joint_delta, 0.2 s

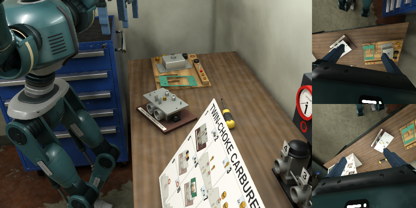R joints 148 31 -115 92 -42 98 -127, 389 -148 411, 0 0 -100, 0 100 0, 110. L joints 129 48 -93 121 -55 99 -105, 318 166 319, 0 0 -100, -2 100 0, 110. Torso joints 418. Base. Camera 738 -925 674, -25 80 -54, 96 26 -5

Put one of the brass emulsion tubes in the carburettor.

L472559480495449514472500 B500500500
